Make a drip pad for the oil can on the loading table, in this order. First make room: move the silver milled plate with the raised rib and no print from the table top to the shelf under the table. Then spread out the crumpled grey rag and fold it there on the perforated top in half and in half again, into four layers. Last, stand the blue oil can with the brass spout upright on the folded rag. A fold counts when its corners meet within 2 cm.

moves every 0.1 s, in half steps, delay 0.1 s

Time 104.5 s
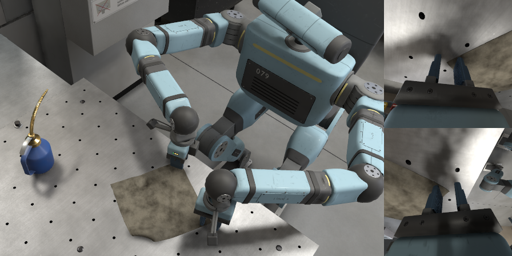C549 R515746427500600500534500594029e480713520 L536747378500600500405500532030e634715394

R495504488500500500471 L486504506500500500470
R493504483 L483504504
R495504485 L485504502
L492504501
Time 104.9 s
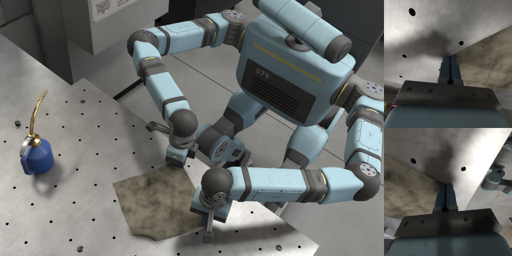C549 R514747424500600499535501594001e481713518 L534747380500600500405500532002e632715395

hold
R499504499
R499502499 L499502501
R499496499 L497496500
R499486499 L499486499
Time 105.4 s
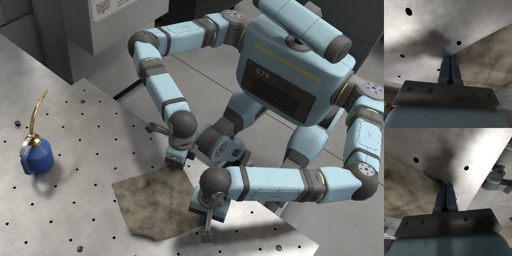C549 R514746423500600500535501594001e481713517 L533746380500600500405500532002e631715396

R500476500 L500476500
R501472501 L501472501
R500482500 L500482500
hold
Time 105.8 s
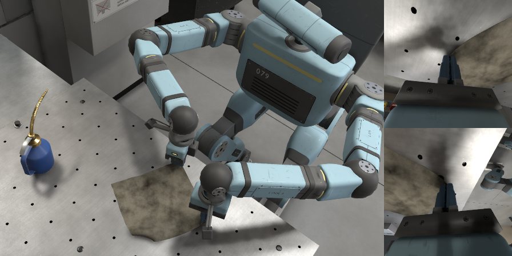C549 R514742423500600500535500594001e482711517 L533742380500600500405500532002e630713396

hold
hold
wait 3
R499502501
hold
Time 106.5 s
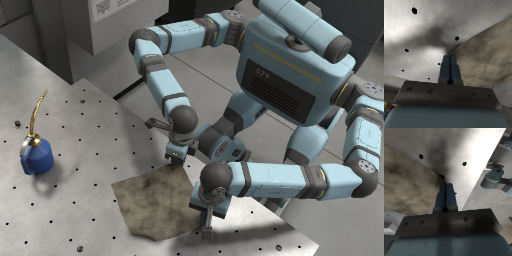C549 R513742423500600500535500594001e482711517 L533741380500600500405500532002e630713396

hold
hold
R503490508500498500500 L506490511500496500500
R507480519 L516480525500492500500e518484495
R513464533500496500500 L528464544500486500500e531474492
